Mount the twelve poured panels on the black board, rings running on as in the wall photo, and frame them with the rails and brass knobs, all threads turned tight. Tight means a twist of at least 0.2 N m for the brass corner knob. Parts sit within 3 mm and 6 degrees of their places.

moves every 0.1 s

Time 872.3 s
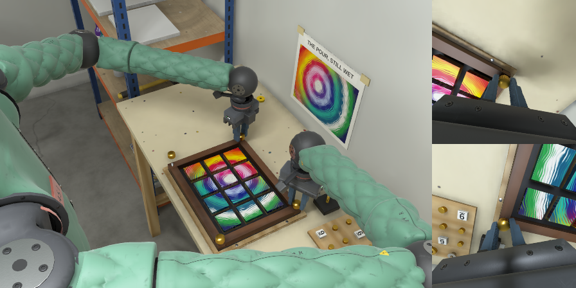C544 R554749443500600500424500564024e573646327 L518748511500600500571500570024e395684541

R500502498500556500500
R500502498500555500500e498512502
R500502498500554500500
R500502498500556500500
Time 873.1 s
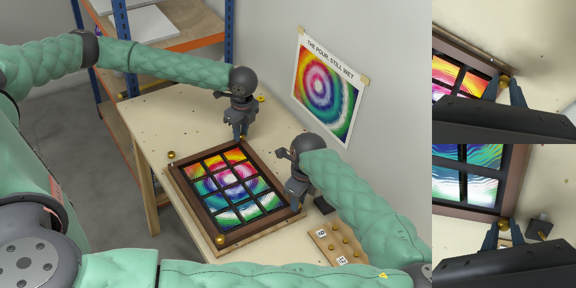C544 R554749442499600500569500572024e573653323 L518748511500600500571500570024e395684541

R499502499500554500500
R499502499500556500500
R499502499500556500500
R499502499500555500500
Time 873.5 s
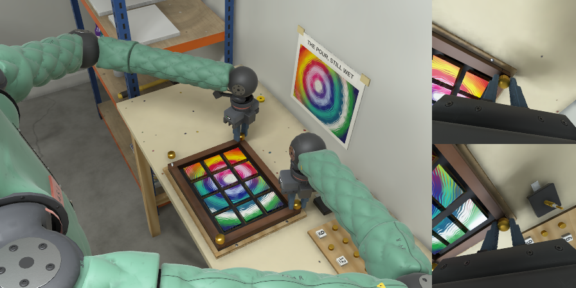C544 R554749442500600500600500500024e572658321 L518748511500600500571500570024e395684541

R499502499500556500500e497513502
R499502499500555500500
R499502499500554500500
R500502500500556500500
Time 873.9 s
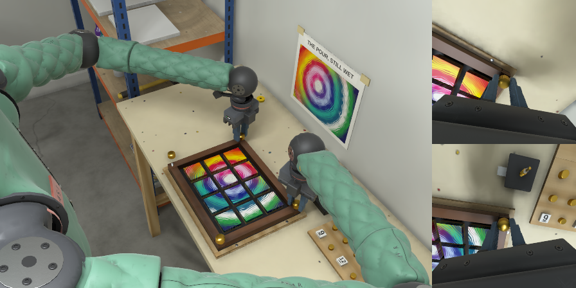C544 R554749442500600500569500428024e571663320 L518748511500600500571500570024e395684541

R500502500500557500500
R500502500500558500500
R500502499500557500500e495516504
R500502499500558500500
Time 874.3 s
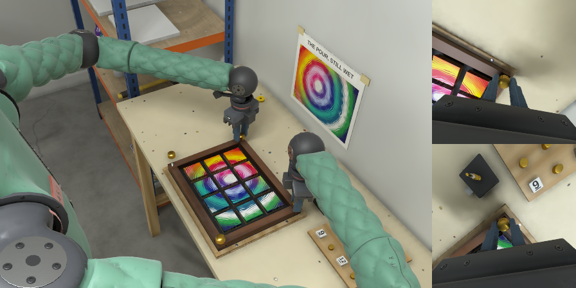C544 R554749442500600500492500400024e569670319 L518748511500600500571500570024e395684541

R500502499500558500500
R500502499500555500500
R500502499500536500500
R500502499500514500500
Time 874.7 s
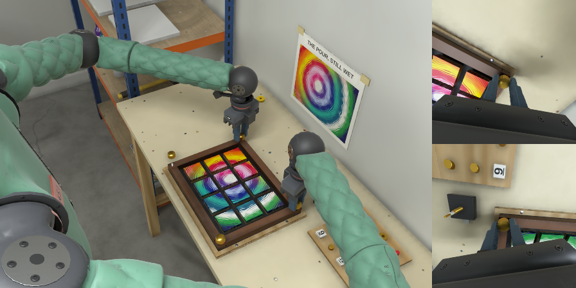C544 R554749443500600500428500431024e567676318 L518748511500600500571500570024e395684541

hold
hold
L500501499
R500502498500501500511 L500503499
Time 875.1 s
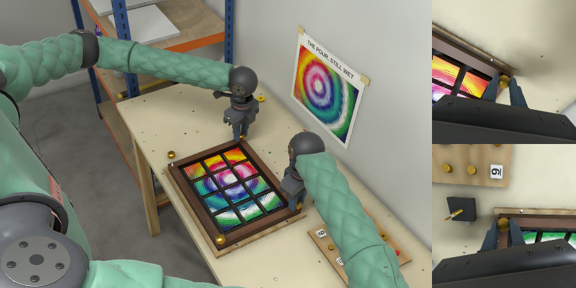C544 R554749443500600500426500432024e567676318 L518748511500600500571500570024e395684541

hold
hold
hold
R499498499500496500500 L500501498500504500500
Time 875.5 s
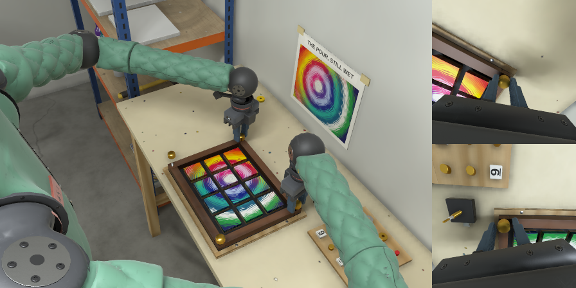C544 R554750443500600500426500433035e567676318 L518748511500600500571500570024e395684541

R499498499500476500500e503492507 L500501498500523500500
R499498499500455500500 L500501499500545500500e509492502
R500498499500444500500 L500501499500556500500
R500498499500444500500 L500500499500556500500e509489503
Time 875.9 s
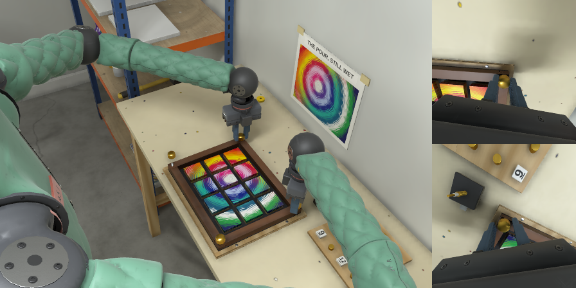C544 R554750443500600500472500404035e568671319 L518748511500600500597500523023e396680542

R500498499500443500500 L500500499500558500500
R500498498500444500500 L500500499500557500500
R500498499501443500500e503487507 L500500498500558499500e509491501
R499499499500442500500 L500500498500558499500
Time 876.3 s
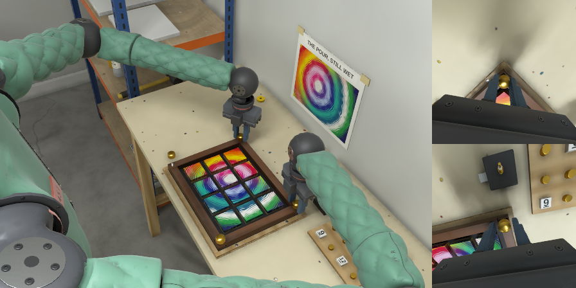C544 R554750443500600500554500416035e570665320 L518748511500600500582500442023e397675544

R500498499500443500500 L500500498500557500500
R500498498500444500500 L500500498500556500500e510493501
R500498498500447500500 L500500498500554499500
R499498499500445500500e502489508 L500500498500555500500
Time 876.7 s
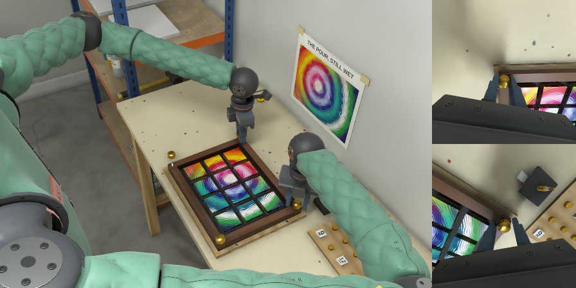C544 R554749443500600500598500482035e571660322 L518748511500600500513500401023e398671545

R500499499500445501500 L500500498500556500500
R500498499500446500500 L500500498500555500500e508492501
R499499498500445500500 L499500498500555500500
R500497498500446500500 L499500498500554500500
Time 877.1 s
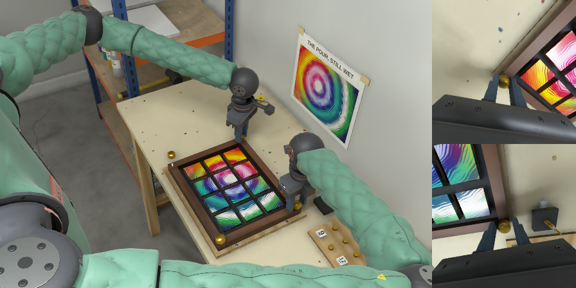C544 R554749443500600500581500559035e572655323 L518749510500600500437500422023e400667546

R500498498500445501500e501491508 L499500498500555500500e508494500
R500498499500446501500 L499500498500555500500
R500498499500446500500 L499500498500554500500
R499499499500446500500 L499500498500554500500e508494500
